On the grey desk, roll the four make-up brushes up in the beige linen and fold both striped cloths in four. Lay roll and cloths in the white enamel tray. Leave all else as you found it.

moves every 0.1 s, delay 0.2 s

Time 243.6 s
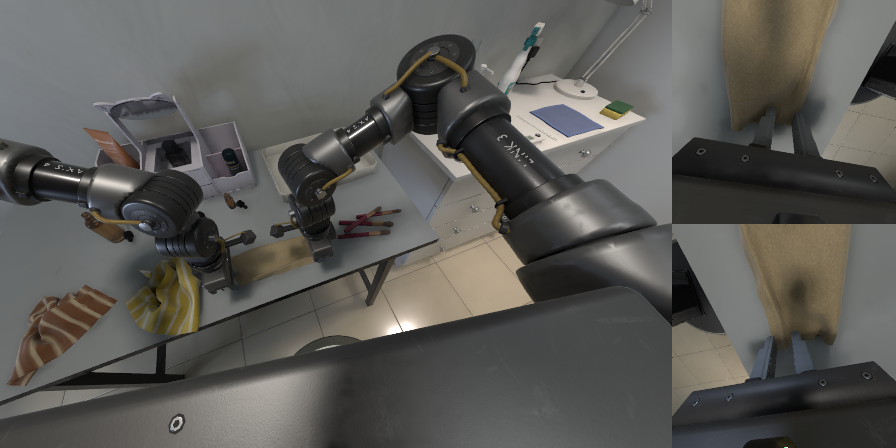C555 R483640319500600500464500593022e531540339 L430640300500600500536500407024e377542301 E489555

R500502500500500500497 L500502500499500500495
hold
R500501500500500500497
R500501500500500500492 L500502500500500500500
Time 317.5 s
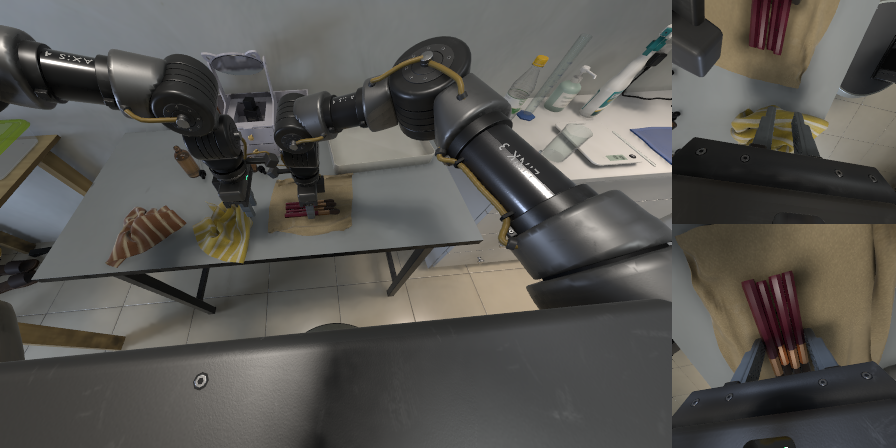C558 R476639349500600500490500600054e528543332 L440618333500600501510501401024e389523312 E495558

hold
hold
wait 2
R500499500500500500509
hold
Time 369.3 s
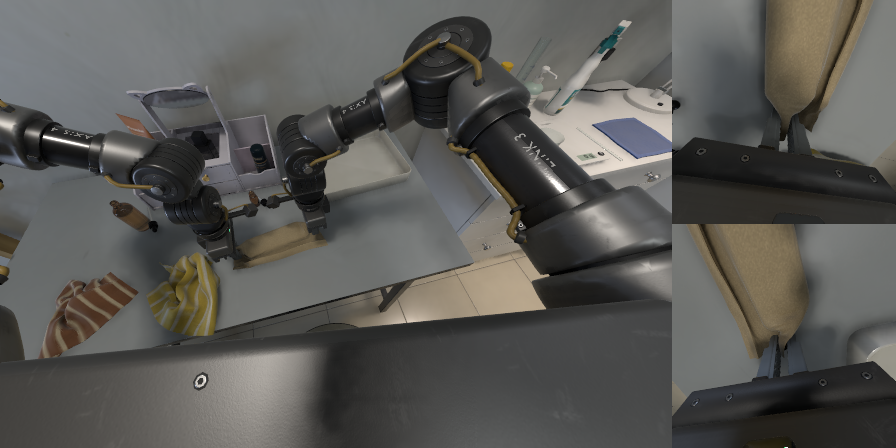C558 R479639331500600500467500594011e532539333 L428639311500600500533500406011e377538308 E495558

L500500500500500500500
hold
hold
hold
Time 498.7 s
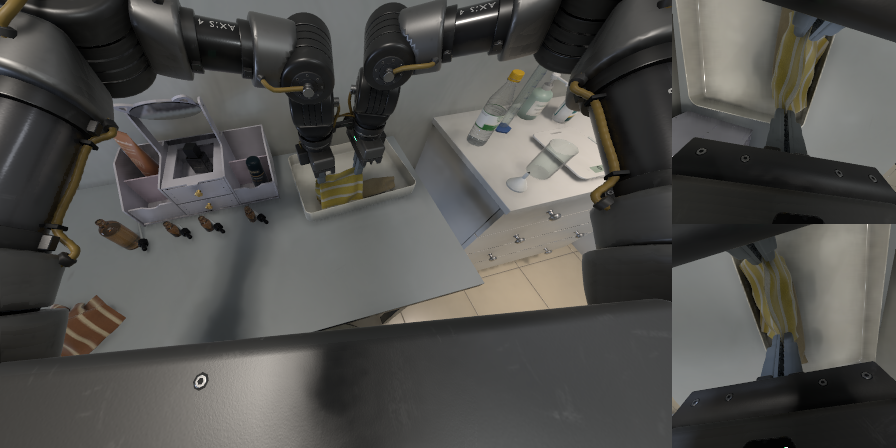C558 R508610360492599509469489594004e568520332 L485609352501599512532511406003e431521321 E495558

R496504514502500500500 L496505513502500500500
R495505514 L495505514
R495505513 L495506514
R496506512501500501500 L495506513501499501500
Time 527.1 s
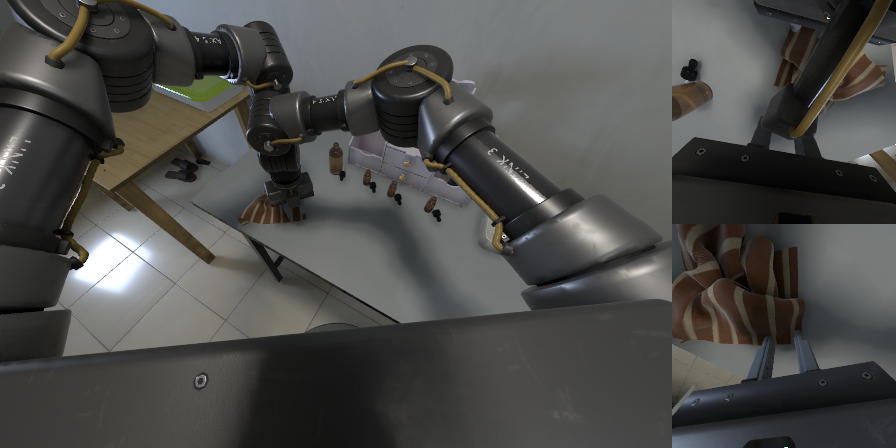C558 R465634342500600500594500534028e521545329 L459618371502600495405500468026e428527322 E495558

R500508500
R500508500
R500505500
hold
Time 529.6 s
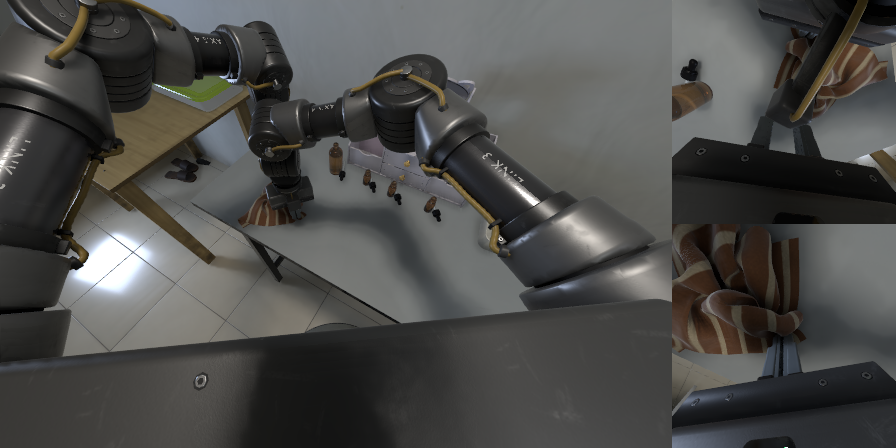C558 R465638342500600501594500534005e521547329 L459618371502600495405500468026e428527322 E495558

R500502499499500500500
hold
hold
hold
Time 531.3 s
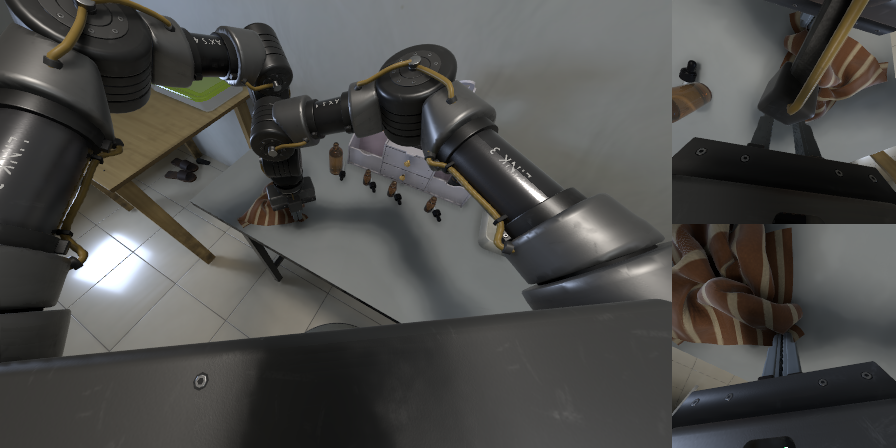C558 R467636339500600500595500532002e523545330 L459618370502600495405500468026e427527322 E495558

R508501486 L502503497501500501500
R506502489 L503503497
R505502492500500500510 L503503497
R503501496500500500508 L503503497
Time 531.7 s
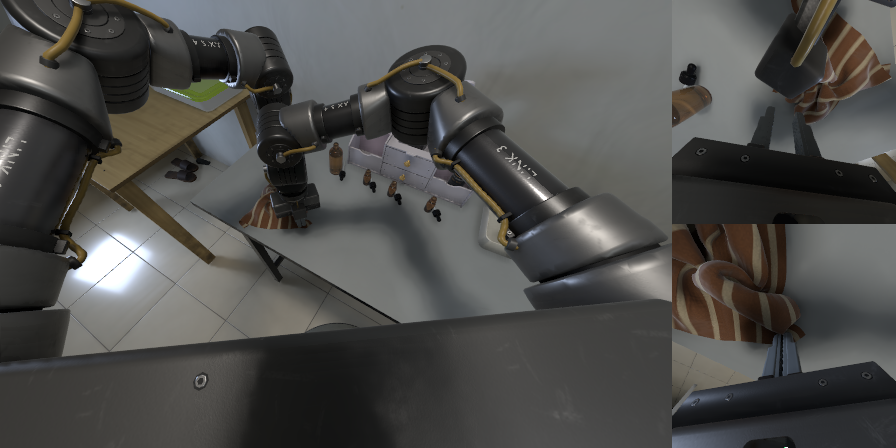C558 R470636334500600500595500532002e527545331 L460619369501600496405500468026e426527322 E495558

R502501499500500500517 L503505496501500500500
L504506496
R501501500500500499518 L504506495501500500500
L504506496
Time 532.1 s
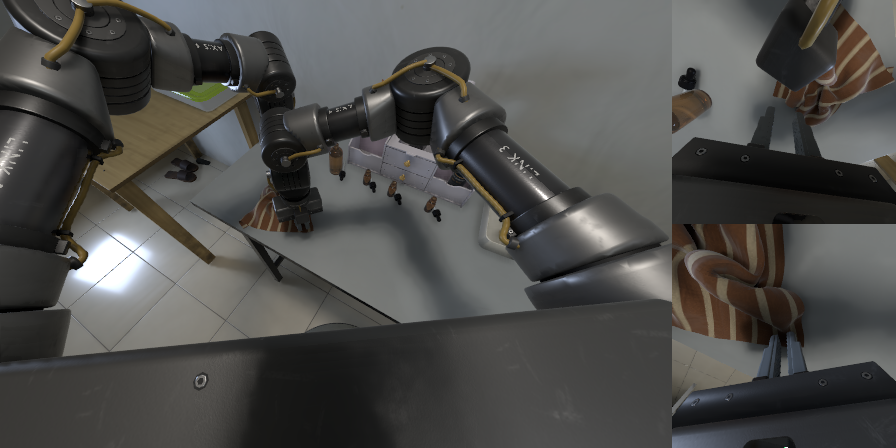C558 R471637332500600500595500532010e528546332 L461621368501600497405500468026e426527323 E495558

R501500500500500500500 L504506496501500500500
R501498500 L504507497
R502496500 L503506497
R502493500 L503506497501500501500
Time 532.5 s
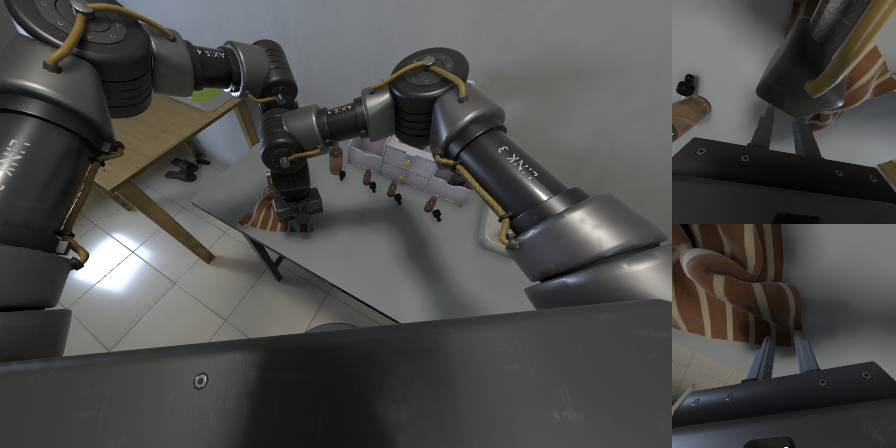C558 R472637332500600500595500532028e528546332 L463624366501600498405500468026e426529323 E495558

R503490500e506499502 L502506498
R503488500e506500502 L502506498
R503487500e506500502 L502505499
R502490500 L502503500501500500500
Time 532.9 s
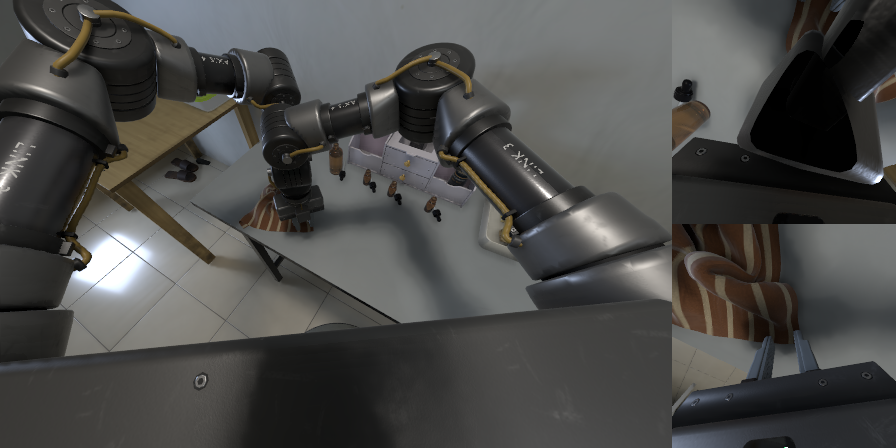C558 R473634332500600500595500532028e529544332 L464626365500600500405500468026e426530323 E495558

hold
hold
hold
R502504501499500501500 L501504501499502500493
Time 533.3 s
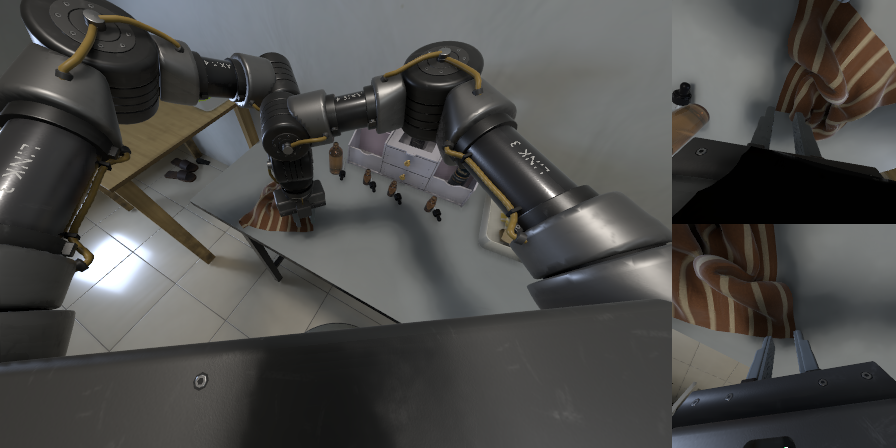C558 R474630332500600500595500532028e531544333 L464627365500600500405500468026e426531323 E495558

R504508502e506501502 L503508501499505501486
R504509502499500502500e505499501 L504511502499506502500
R503507502e505498502 L504510501499506502500
R502506501e503500501 L501509500
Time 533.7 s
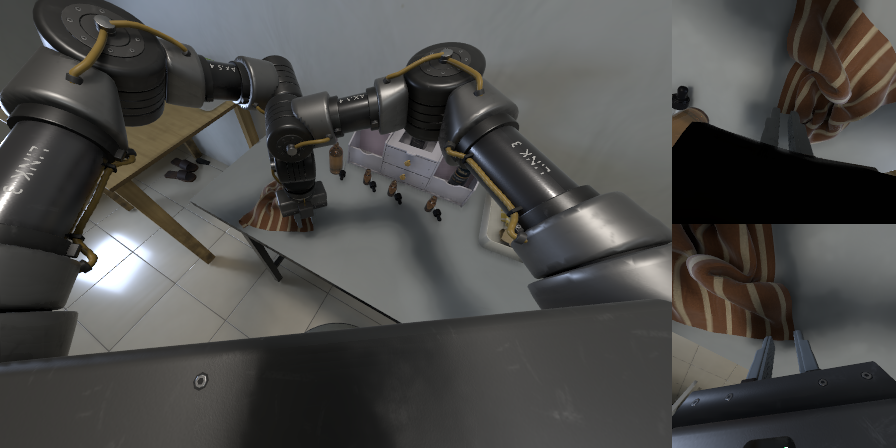C558 R474632332499600499595501532028e532544333 L465629365499600499404499472012e428532323 E495558

R501506500e500501500 L500511499
R499504500 L499510500
R499503500 L500508500
R500504499 L501507500
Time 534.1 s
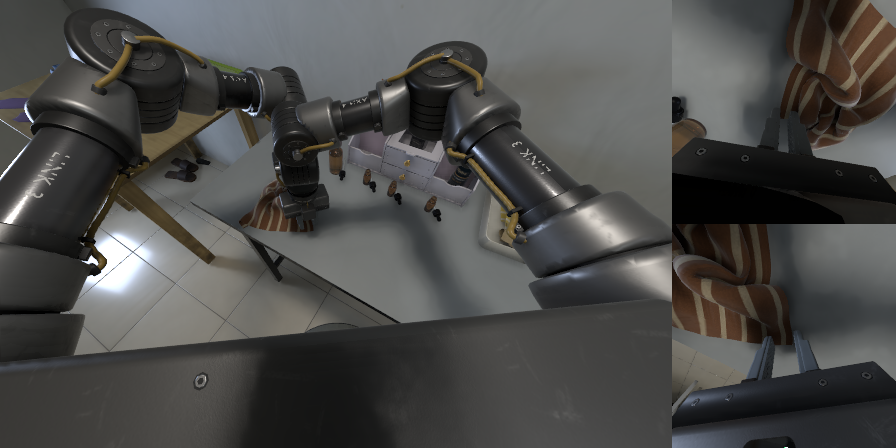C558 R475635332498600499595502532028e533545334 L466634366498600499403497476012e431535324 E495558

R501503500 L501504500500500500505
R500504500 L499502500
R500503500 L498501500500500500510
R500503499 L497500499
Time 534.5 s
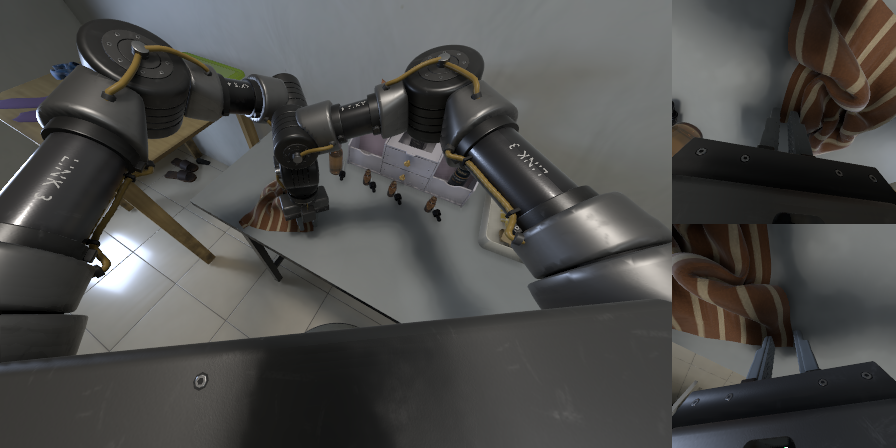C558 R475636332498600499595502532028e533546334 L466636366498600499403497476015e431537324 E495558

R500503500 L497500499501500500505
R500503500 L497499499
R500503500 L497500499500500500500
hold
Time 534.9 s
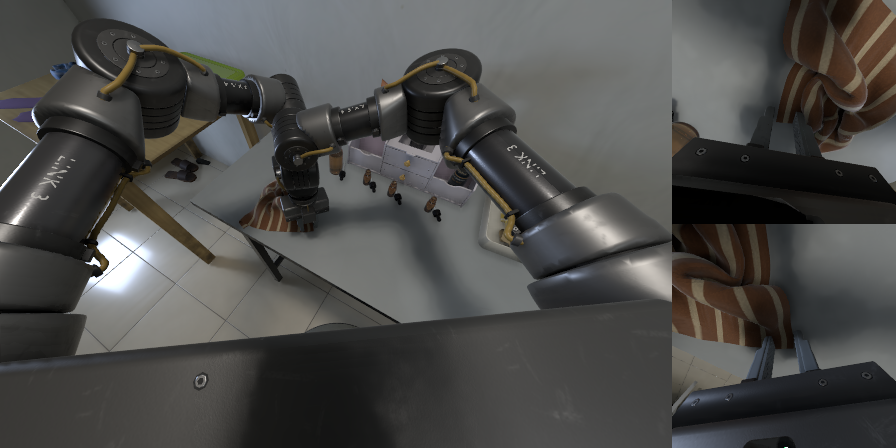C558 R475638333498600499595502532028e533547334 L464637365498600499403498476027e430537324 E495558

hold
hold
L500502500
L499503500
L499504500
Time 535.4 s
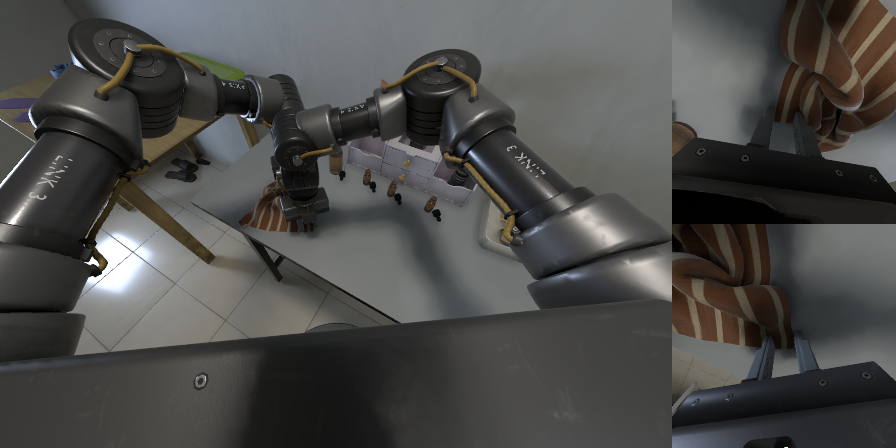C558 R475638333498600499595502532028e533547334 L464637365498600499403497476027e429537325 E495558

L500504501
L500503500
hold
L500502500
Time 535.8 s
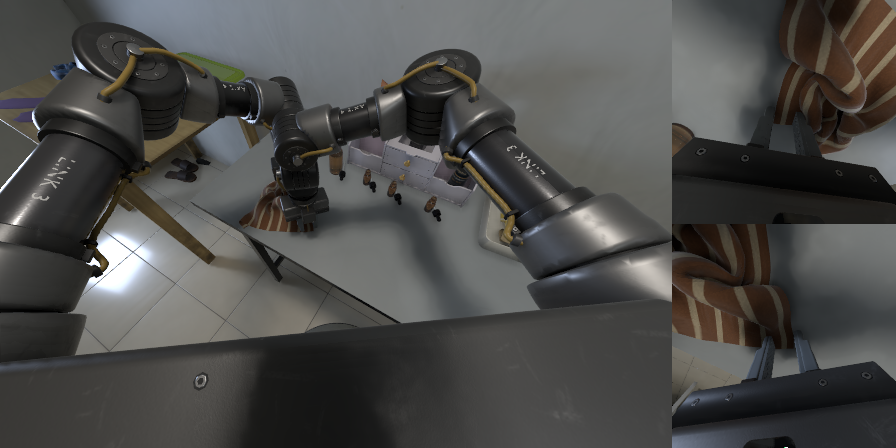C558 R475638333498600500595502532028e533547334 L464638365498600499403498476027e429538325 E495558

hold
hold
R500503500499500500495 L500502500500500500495
hold
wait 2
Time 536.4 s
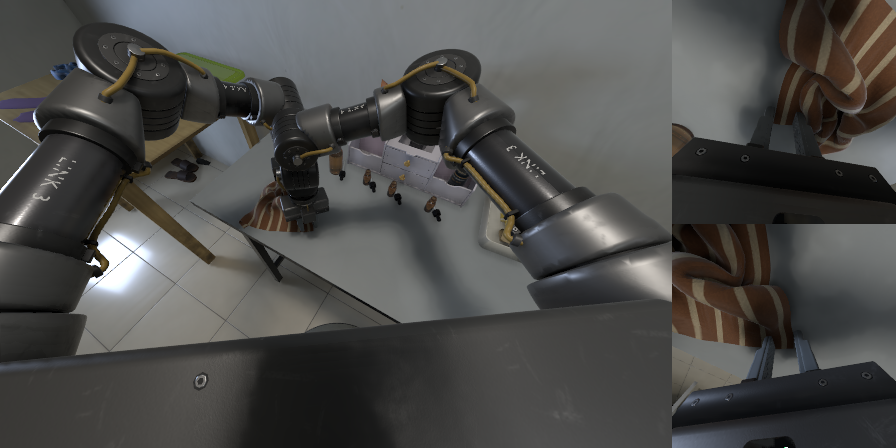C558 R475638333498600499595502532024e533547334 L464638365497600499403497476027e430538325 E495558

R500503499500500501495 L500502500500500499495
hold
hold
hold
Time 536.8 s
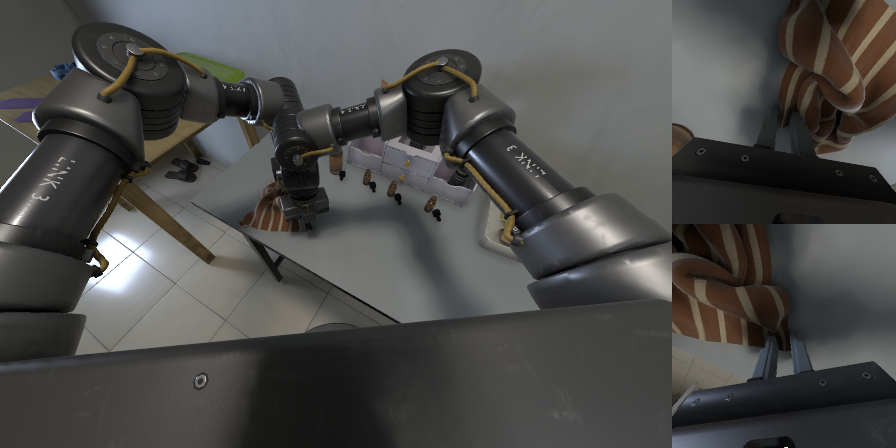C558 R475638333497600500595503532019e533547334 L464638365498600499403498476018e429538325 E495558

R500503500499500499495 L500502500500500500495
hold
hold
hold
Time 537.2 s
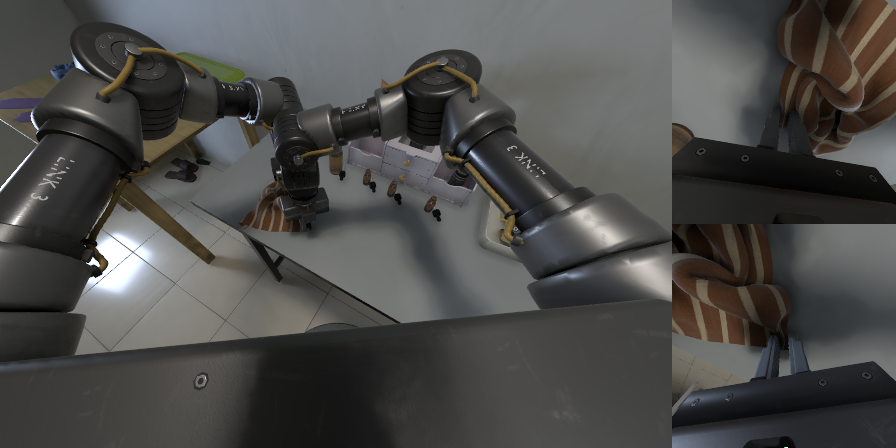C558 R475638333498600499595503532014e533547334 L464638365498600500403498476013e429538325 E495558

R501503500500500500496 L500502500500500500497
L500502500500500500505
R501503500500500500497
hold
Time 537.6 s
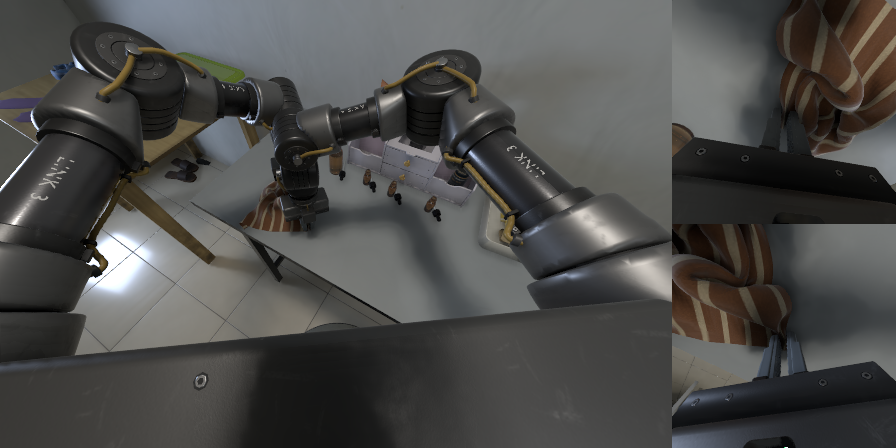C558 R475638333498600499595503532010e533547334 L464638365498600500403498476008e429538325 E495558

L501502501499500500497
hold
L500502500500500500504
hold
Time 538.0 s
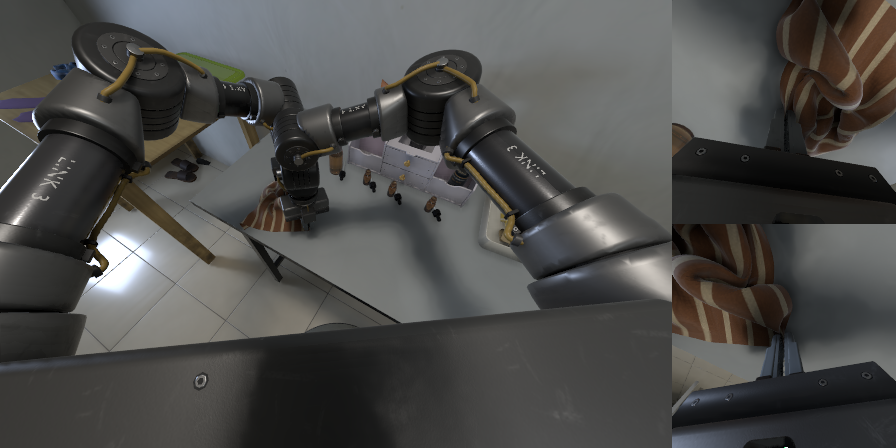C558 R475638333497600499595503532005e533547334 L464638366498600499403497476003e429538325 E495558

R501503500500500500495 L500502500500500499495
hold
hold
hold
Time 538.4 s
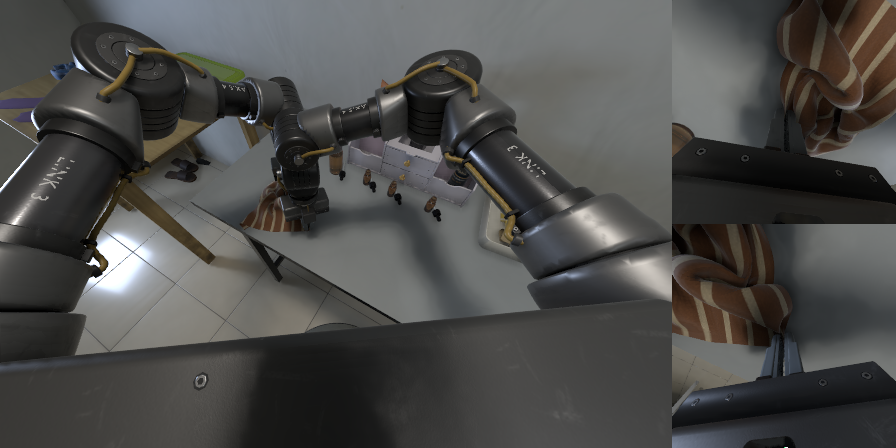C558 R475638333497600499595503532003e533547334 L464638365498600499403498476003e429538325 E495558

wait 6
R501499500500500499500 L500498500500499500500
R501494500500500498500 L500493500500497499500
R500489499 L500488500500496499500
R499485499501500499500e498493499 L500485500500496499500
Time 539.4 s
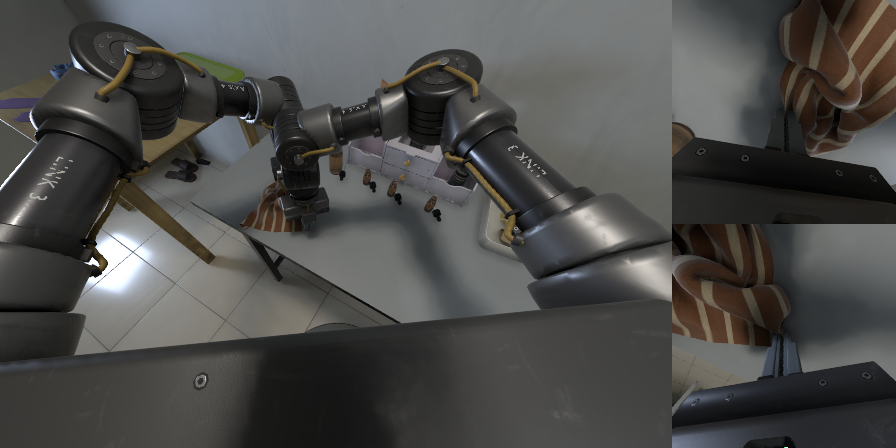C558 R475637332498600499595503532003e533547334 L464637365498600499403498475003e429538324 E495558

R500482499501500499500e501497500 L500483500500496499500
R501481499500499498500e500494500 L500481500500495499500
R503479499500496499500e501484499 L499479500500493500500
R504474498500492499500e502470498 L497474501500492500500
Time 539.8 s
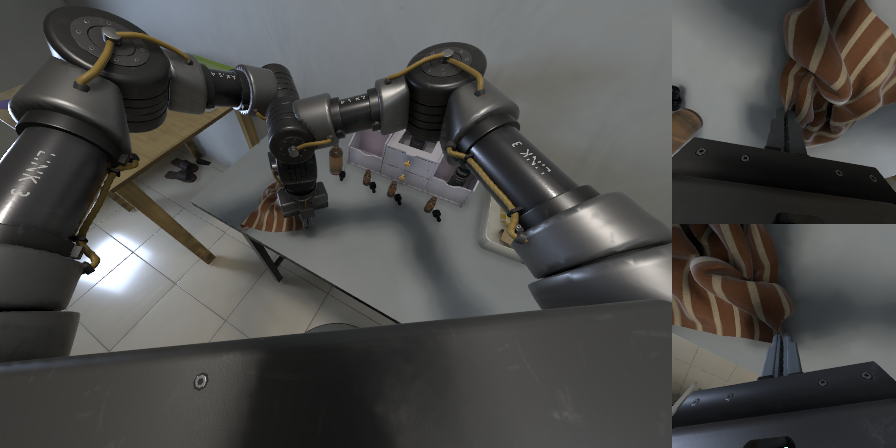C558 R475631332499600500595501532003e533544334 L464631365500600499405500469003e427534324 E495558

R508471495500490500500e507461497 L495472499500491500500
R511468494500490500500e510455495 L494468499500490500500
R514466492500490500500e513454493 L494465499500490500500
R516465491499490500500e515462493 L494465498500490500500
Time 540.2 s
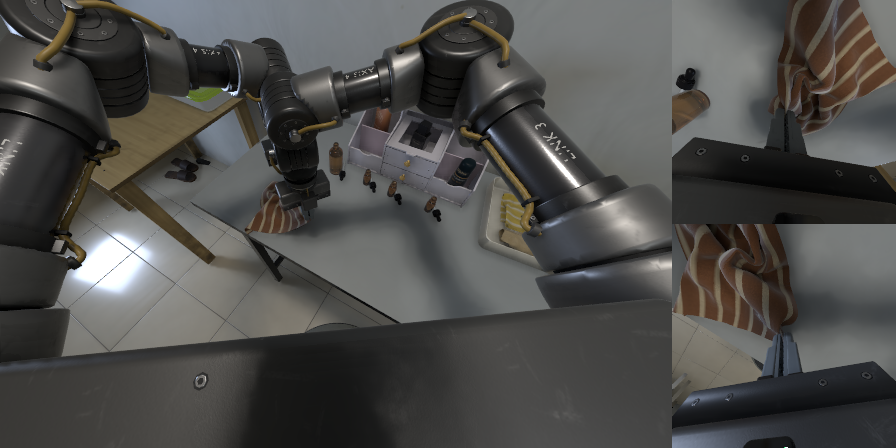C558 R477621331500600500591500542003e534535333 L462621365500600500409500459003e424528323 E495558

R516465492499490500500e517469494 L493465497500490500500
R515466493499490500500 L494466496500490500500
R514468494500489499500 L495467495500489500500
R513469496500487499500 L496469494499487500500e496479491
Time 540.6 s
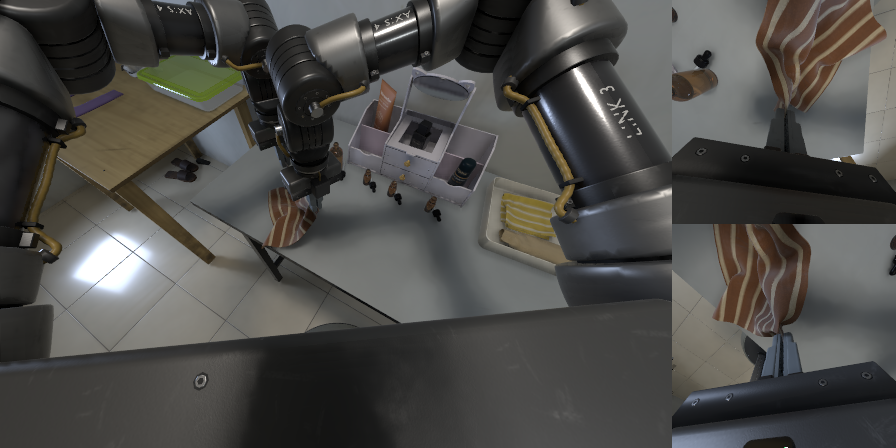C558 R483606328500600500584500554003e540518330 L460606364500600500416500446003e421520320 E495558

R514469497500486500500e515467487 L497469492499486500500e498474489
R515469498500486500500e517465485 L497469489500486501500e497473488
R516469499500487500500e518470486 L497469487500486501500e495475487
R516470500500487500500e519477488 L497470486500486500500e495474485
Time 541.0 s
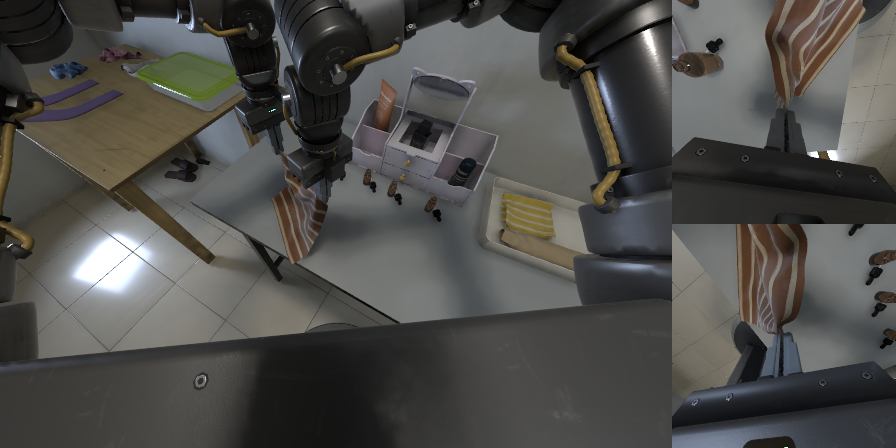C558 R489594326500600500573500568003e547507327 L458594362500600500427500432003e419511316 E495558

R517471501499486500500e520479488 L497471486499486500500e493476485
R518471501500486499500 L498471484500486500500e493479486
R518471502500486499500 L498471482500486500500e493477484
R517472502500487500500 L498472482500487500500e494476482
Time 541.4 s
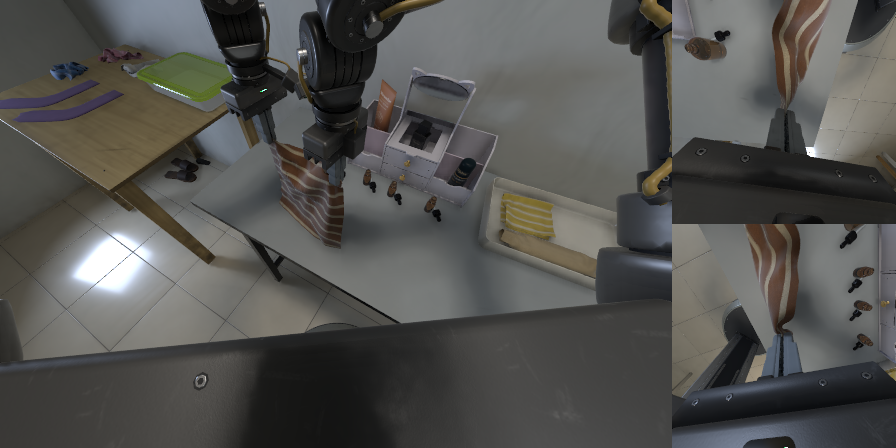C558 R496582326500600500559501581003e555497322 L457582356500600500442500419003e416500310 E495558

R511482502500492500500 L498481488499492500500
L500493495499497500500
R500500501
hold
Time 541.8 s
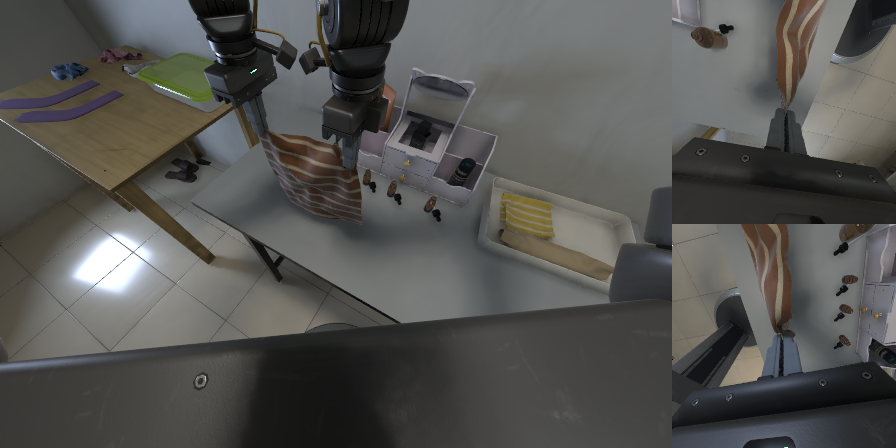C558 R501572327500600500546500589003e562490317 L456572350500600500454500411003e414492305 E495558

hold
R500500499500499500500
hold
L501499500
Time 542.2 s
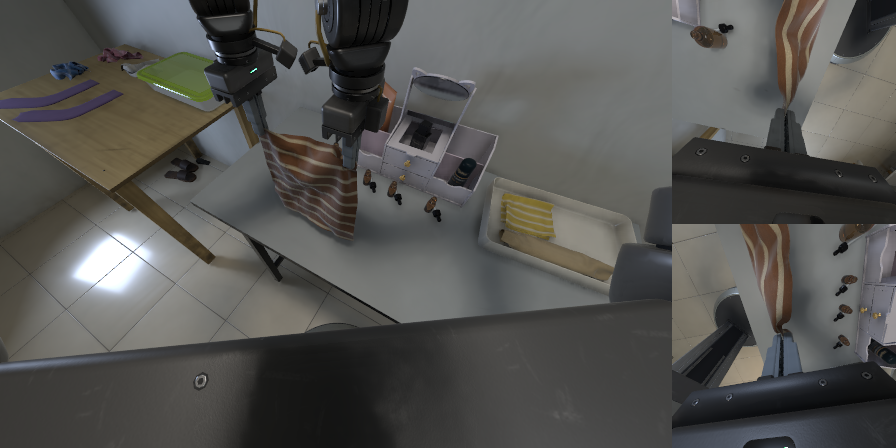C558 R501573327500600500546500589003e562490317 L456572350500600499454499411003e414492304 E495558

hold
hold
L500500499
hold
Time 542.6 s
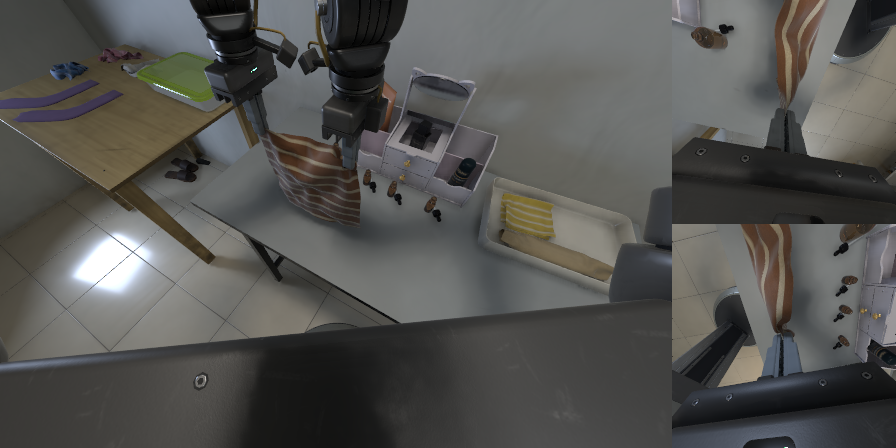C558 R501573327500600500546500589003e562490317 L457572350500600499454499411003e414492304 E495558

hold
hold
hold
hold
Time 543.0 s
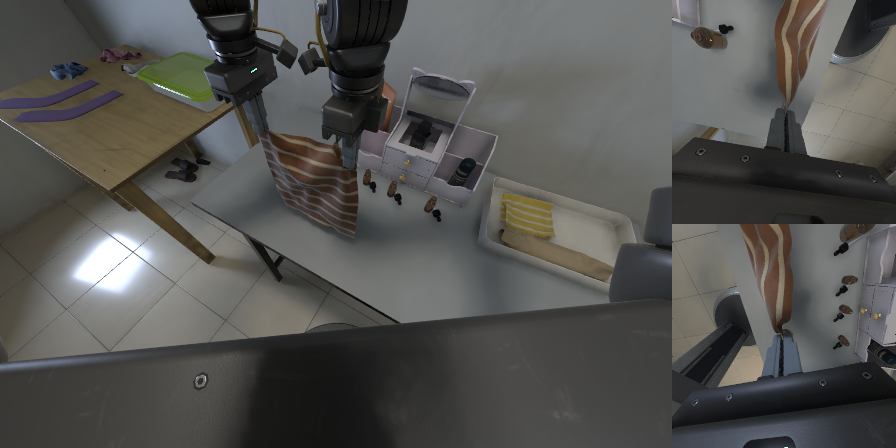C558 R501573327500600500546500589003e562490317 L457572350500600499454499411003e414492304 E495558

hold
hold
hold
hold
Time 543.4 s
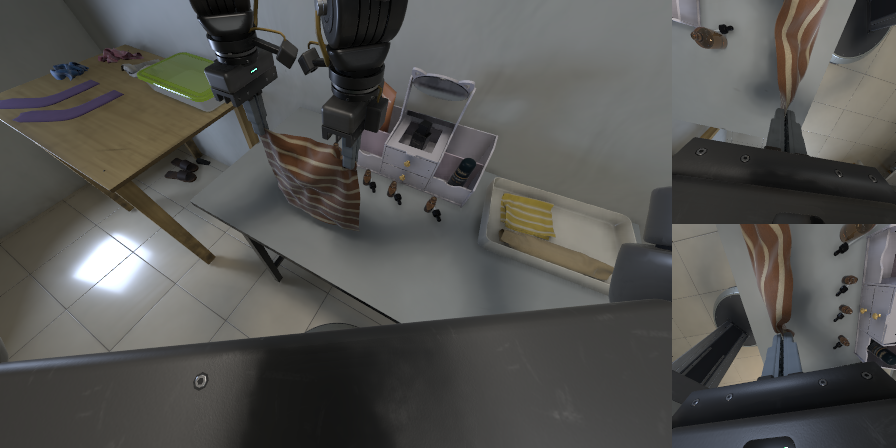C558 R501573327500600500546500589003e562490317 L457572350500600499454499411003e414492304 E495558

hold
hold
hold
hold
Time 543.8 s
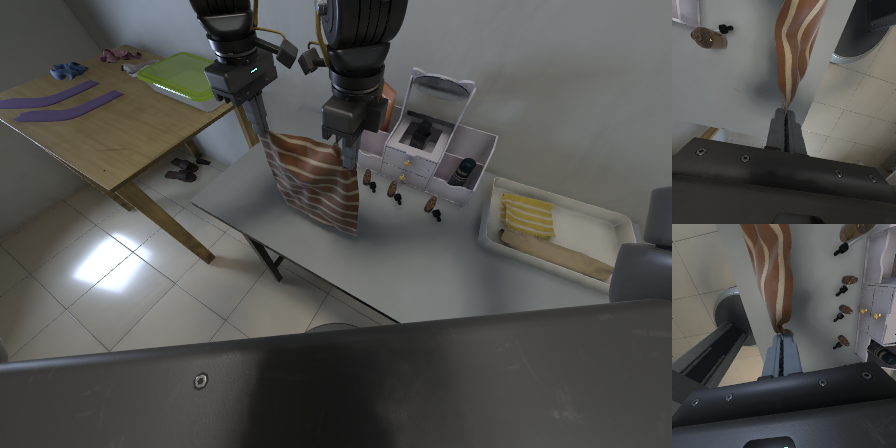C558 R501573327500600500546500589003e562490317 L457572350500600499454499411003e414492304 E495558

hold
hold
hold
hold
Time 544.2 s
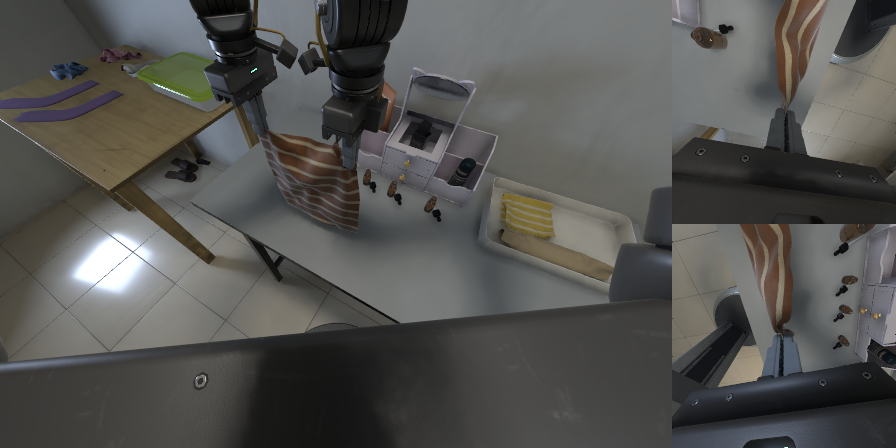C558 R501573327500600500546500589003e562490317 L457572350500600499454499411003e414492304 E495558

hold
B492500508
B478500522
B461499538
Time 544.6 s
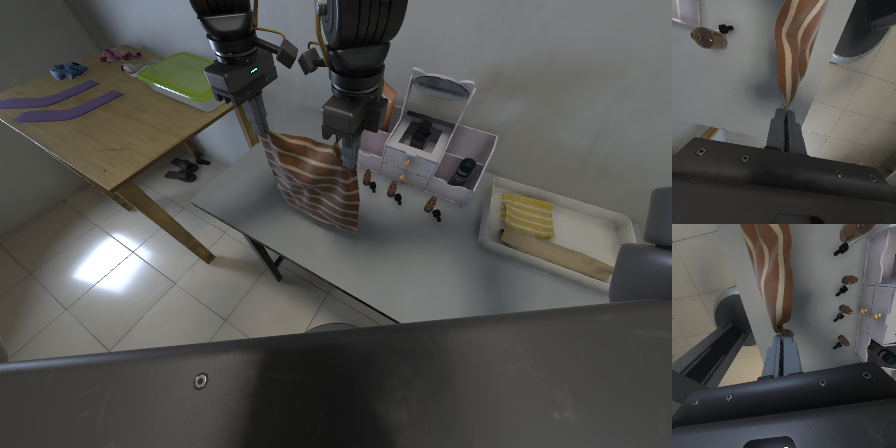C558 R501573327500600500546500589003e562490317 L457572350500600499454499411003e414492304 E495558

R498497494 L497496494 B450498549
L497496492 B446498553
B447498551
B457499541
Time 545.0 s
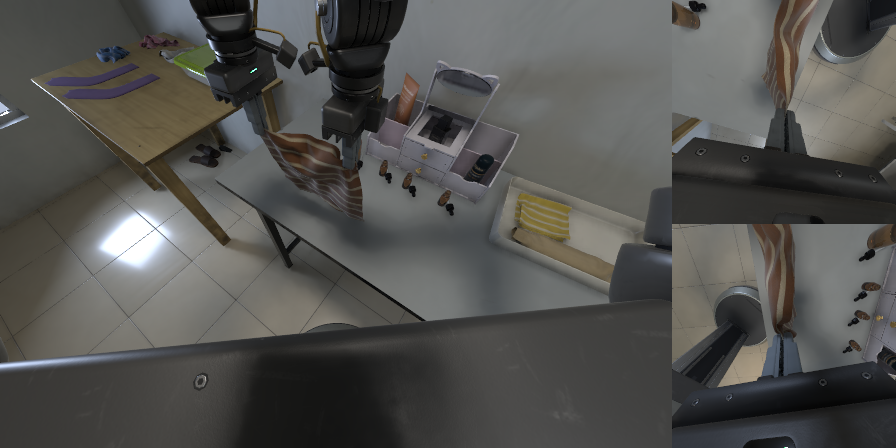C558 R501573327500600500546500589003e564490318 L456572350500600499454499411003e416492309 E495558

B472499527
L502502504 B489500509
L502502504 B499500492
B502500476
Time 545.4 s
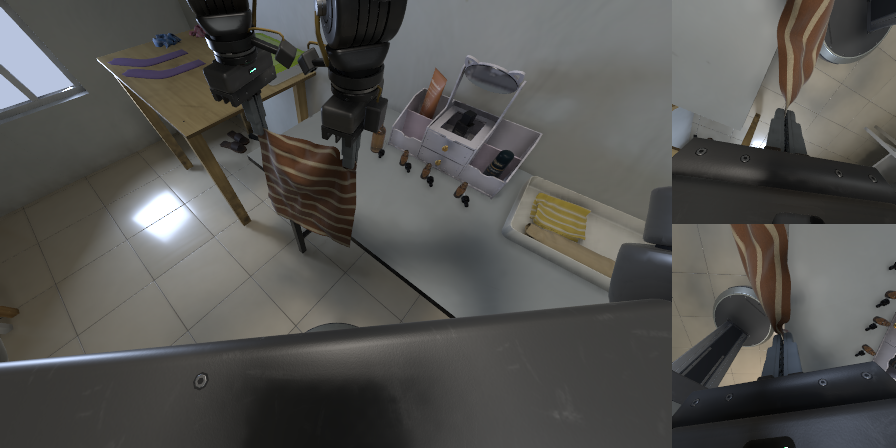C558 R501572327500600500546499589003e562490318 L456572350500600500454500411003e414492306 E495558

R502500501 B501500461
R503499498 L503498498 B500500448
L503498498 B500500437
R502500499 B500500429
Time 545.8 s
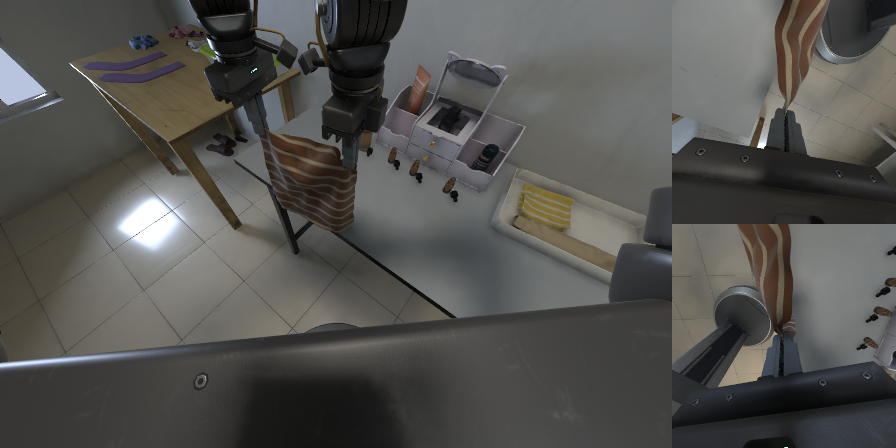C558 R501573327500600500546500589003e560490317 L457573350500600499454499411003e413492302 E495558

R501500501500501500500 B500500425
B500500424
L501499499 B500500424
B500500429
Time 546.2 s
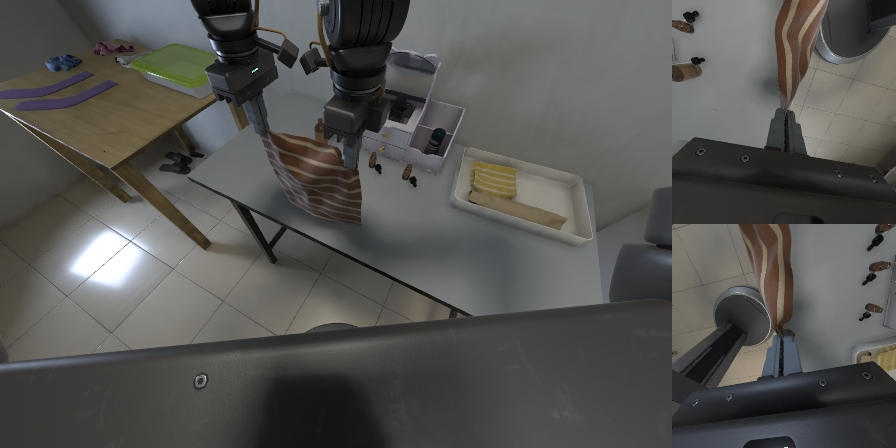C558 R502573327500600500546500589003e559490318 L457572350500600499454499411003e412492302 E495558

B500500437
L499500500 B500500448
L498500500 B500500462
R498500499 L497500499 B500500477
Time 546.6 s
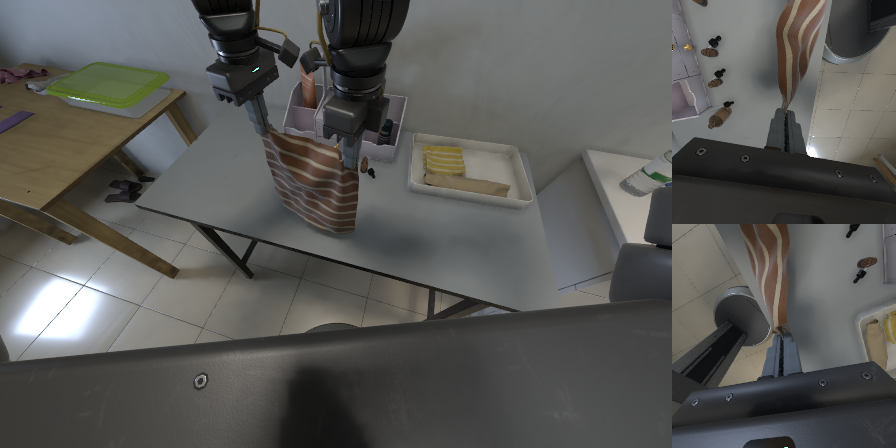C558 R501573327500600500546500589003e560490318 L457572350500600499454499411003e413492303 E495558

hold
R498500500 L497500499
R498500500 L498500500
hold
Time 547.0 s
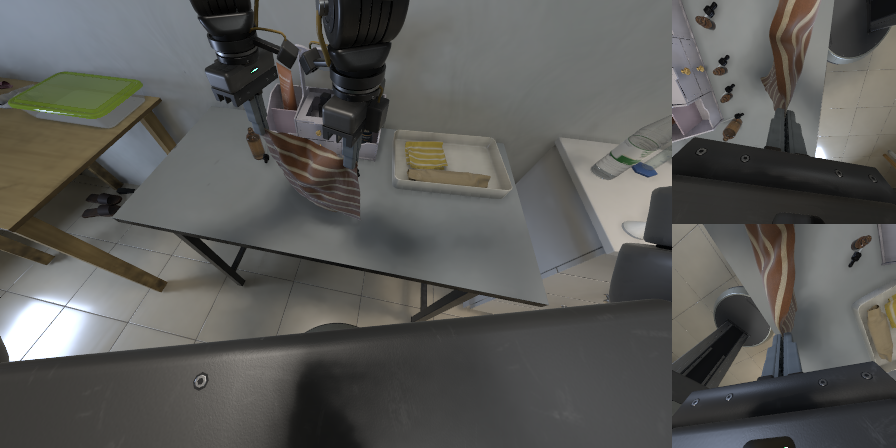C558 R501573327500600500546500589003e562490317 L457572350500600499454499411003e414492305 E495558

hold
hold
hold
hold
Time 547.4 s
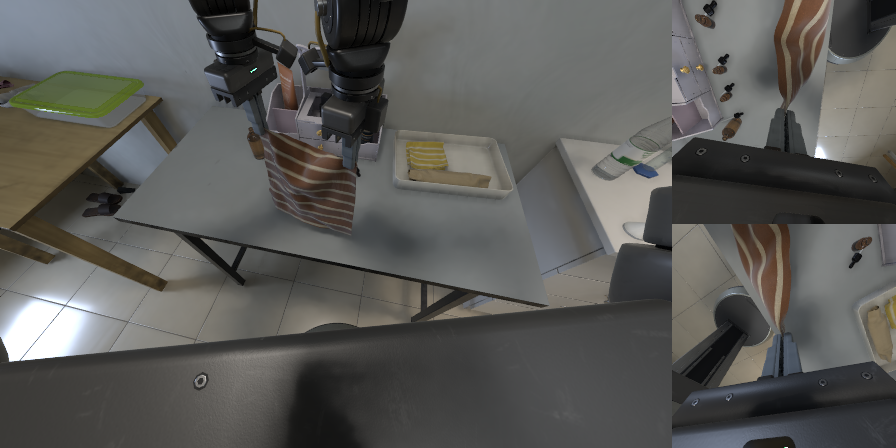C558 R501573327500600500546500589003e561490317 L456572350500600499454499411003e414492304 E495558

hold
hold
hold
R501500501 L500500501
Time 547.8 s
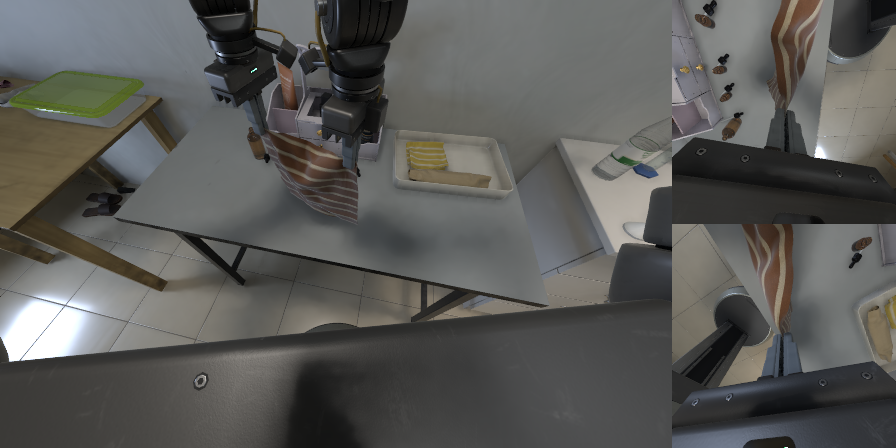C558 R501573327500600500546500589003e562490317 L457572350500600499454499411003e414492304 E495558

R503500507501500500500 L501500508501500500500
R505499514502500499500e500495496 L502500515502500499500
R507499517502500499500e498490492 L504500520502500499500
R507499517502500499500e498491493 L503500520503500499500
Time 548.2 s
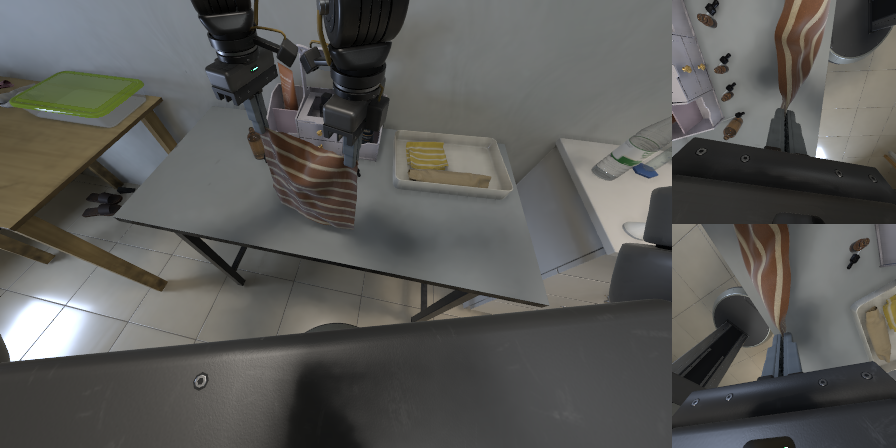C558 R502573329500600501546499589003e562490317 L457572352500600500454500411003e415492305 E495558

R506499517503500499500 L503500519503501499500
R506500517503500499500 L503501518503501499500
R505500517503500499500 L502501518503500499500
R505500516502500499500 L502501517503500499500
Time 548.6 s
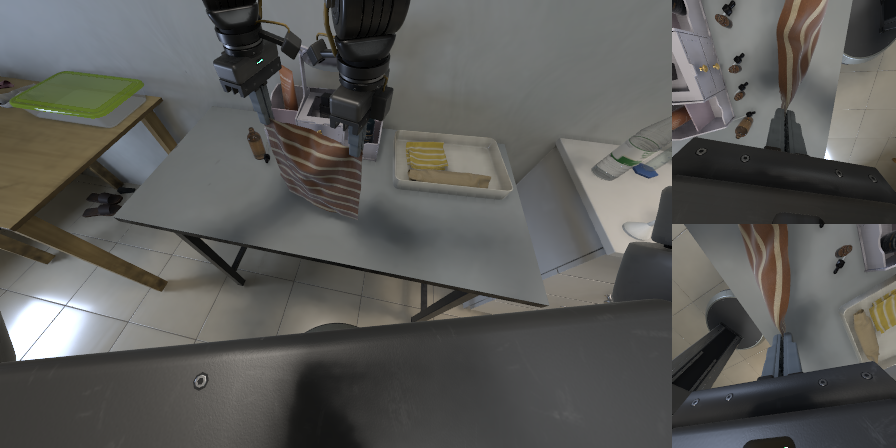C558 R504573336502600504546496589003e561487315 L458572360502600503454504411003e419494307 E495558

R505500515502500498500 L502500517503500498500
R504500514503500498500 L502500516
R504501513 L501501515502500499500
R503501513503500499500 L502502515503500499500
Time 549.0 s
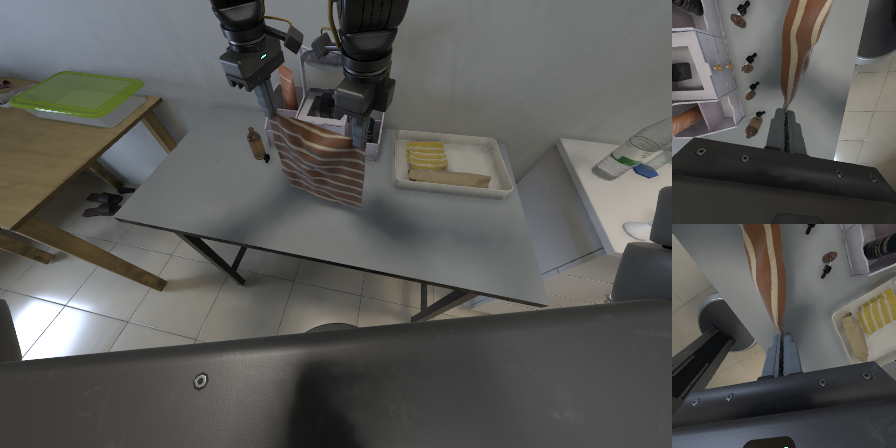C558 R506573342504600507546492588003e561488315 L459573367504600507454508412003e422496309 E495558

R503502514 L502502515503500499500
R503502513502500499500 L501502514503500499500
R502502512502500498500 L500502513502500499500
R502502511503500498500 L501502512502500499500
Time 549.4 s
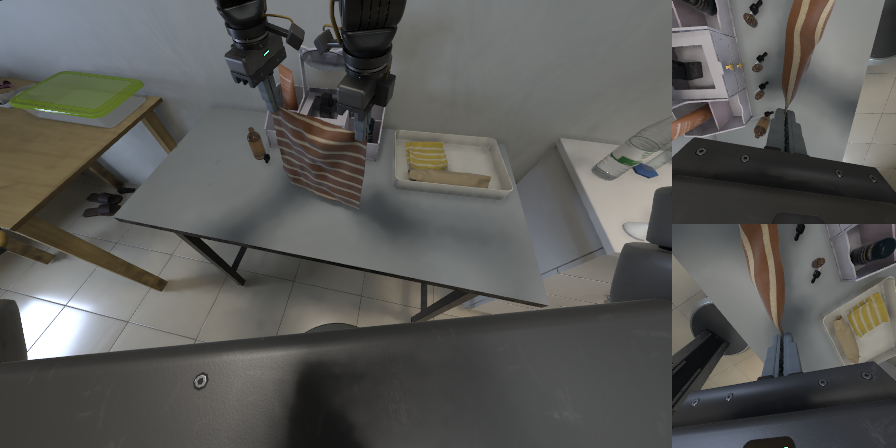C558 R508573348505599510546489588003e559488316 L459573373505599510454511412003e424498310 E495558

R501501507 L501501507
hold
R500500500
hold
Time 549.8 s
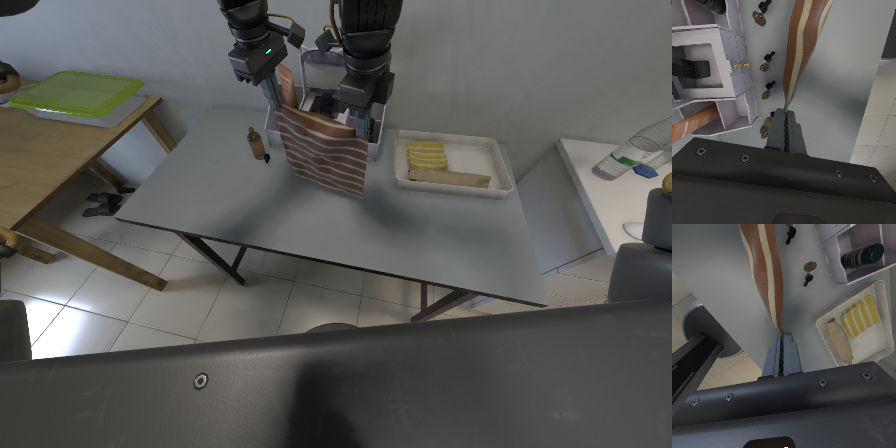C558 R508574352507599512545486588003e558489316 L460574377506599512454514412003e426500311 E495558

hold
hold
hold
L499500501
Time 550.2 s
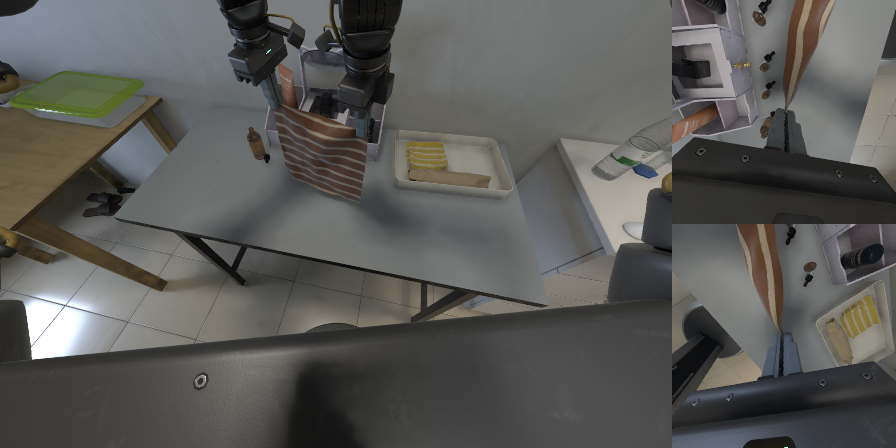C558 R508574352507599513545486588003e558489316 L460574377506599512454514412003e426500312 E495558

hold
hold
hold
hold
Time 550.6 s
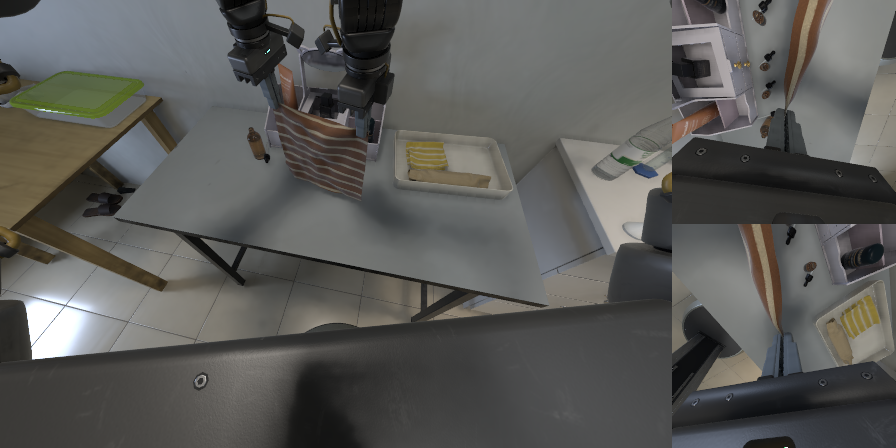C558 R508574352507599513545486588003e558489316 L459574377506599512454514412003e426500312 E495558

hold
hold
hold
hold
